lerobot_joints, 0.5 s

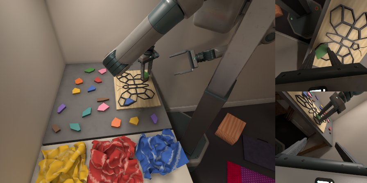R joints -46 23 -25 116 118 -1 12, 233 -86 56, 74 54 -41, 65 -39 66, 128. L joints 33 35 -83 121 37 -90 72, 335 125 39, 0 0 -100, 19 98 0, 53. Torso joints 927. Base. Camera -126 853 691, 42 -59 -69, -78 -62 5
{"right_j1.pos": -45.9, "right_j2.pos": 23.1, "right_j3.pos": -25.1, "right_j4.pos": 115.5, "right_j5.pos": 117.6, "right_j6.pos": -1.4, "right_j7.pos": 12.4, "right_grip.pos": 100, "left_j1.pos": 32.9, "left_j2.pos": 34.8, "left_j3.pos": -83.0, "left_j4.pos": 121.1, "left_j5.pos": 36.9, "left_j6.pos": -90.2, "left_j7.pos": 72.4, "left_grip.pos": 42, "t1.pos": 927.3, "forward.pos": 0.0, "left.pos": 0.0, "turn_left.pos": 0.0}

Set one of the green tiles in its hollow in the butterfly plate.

{"right_j1.pos": -45.9, "right_j2.pos": 23.1, "right_j3.pos": -25.1, "right_j4.pos": 115.5, "right_j5.pos": 117.6, "right_j6.pos": -1.4, "right_j7.pos": 12.4, "right_grip.pos": 100, "left_j1.pos": 32.7, "left_j2.pos": 34.9, "left_j3.pos": -83.0, "left_j4.pos": 121.0, "left_j5.pos": 36.7, "left_j6.pos": -89.9, "left_j7.pos": 72.2, "left_grip.pos": 36, "t1.pos": 927.3, "forward.pos": -0.1, "left.pos": -0.1, "turn_left.pos": 0.0}
